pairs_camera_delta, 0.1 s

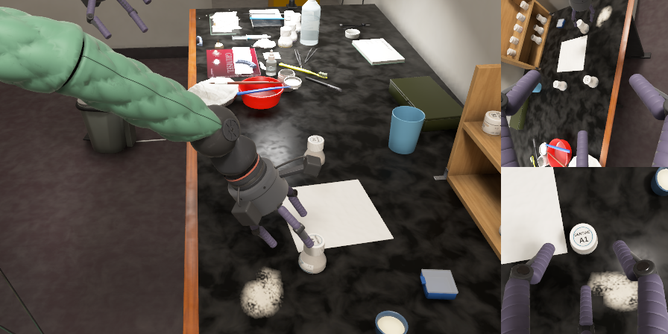R 74 111 864, 52 67 53, 47 28 -83, 74. L -223 -276 977, 60 79 -8, -76 54 -37, 102. Camera 684, 0 -81 -59

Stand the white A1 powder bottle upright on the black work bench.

R: position x=+19 y=+23 z=+15 rotation rx=+0.0 ry=+0.2 rz=-0.1 | L: rotation rx=+0.0 ry=+0.1 rz=+0.0
